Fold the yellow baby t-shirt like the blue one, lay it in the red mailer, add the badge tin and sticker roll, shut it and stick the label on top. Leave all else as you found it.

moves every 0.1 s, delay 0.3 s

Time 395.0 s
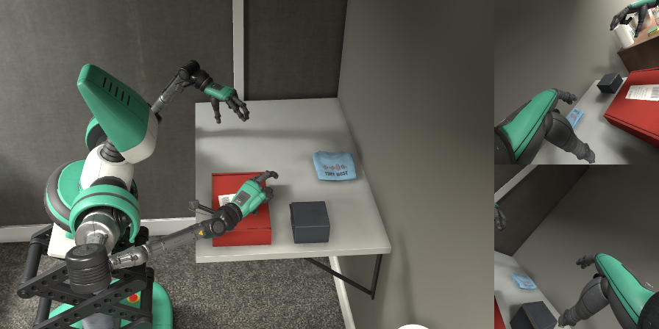C537 R511777578556557560539418542096t515488623i524606624m506607625r490541566l478539560e408761491 L484786688537591480421542544096t515512623i524394624m506394625r490460566l479461560e402818734

hold
hold
hold
hold
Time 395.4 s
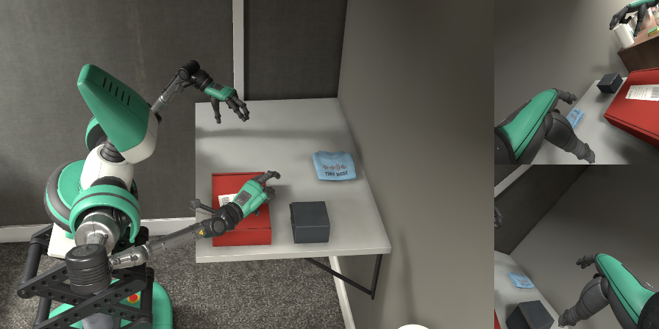C537 R512776577557557559539418542096t515488623i524606624m506607625r490541566l478539560e408761490 L484786688537591480421542544096t515512623i524394624m506394625r490460566l479461560e402818734

hold
hold
hold
hold
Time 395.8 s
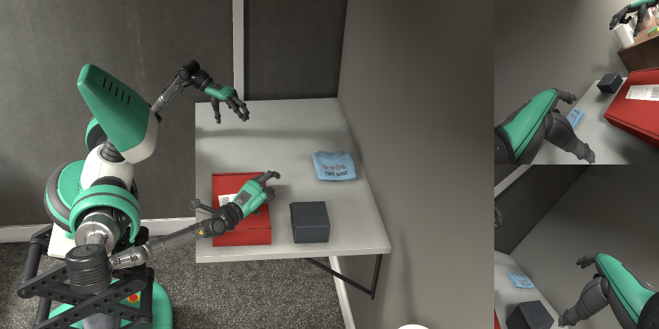C537 R512776577557557559539418542096t515488623i524606624m506607625r490541566l478539560e408761490 L484786688537591480421542544096t515512623i524394624m506394625r490460566l479461560e402818734

hold
